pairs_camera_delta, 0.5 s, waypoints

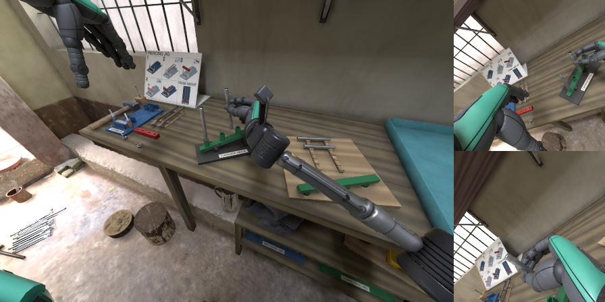R 10 -137 478, -74 -33 59, 66 -54 52, 8, tips 15 35 124, 23 58 125, 6 58 125, -11 43 56, -22 42 51. L -227 -155 303, 4 75 66, -20 66 -73, 96, tips 15 12 123, 21 -106 124, 4 -106 125, -13 -107 122, -28 -104 102. Base. Camera 1259, -4 -75 -66

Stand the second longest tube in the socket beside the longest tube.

R: position x=-26 y=+4 z=+14 rotation rx=+3.2 ry=-2.3 rz=+5.8 grip=-8 thumb thumb_x=+1 thumb_y=+14 thumb_z=-5 index index_x=-1 index_y=-7 index_z=-2 middle middle_x=-1 middle_y=-7 middle_z=-3 ring ring_x=+0 ring_y=+0 ring_z=+0 little little_x=+1 little_y=+0 little_z=+0 | L: position x=+0 y=+0 z=+0 | base forward=+0 left=+0 turn_left=+0.0
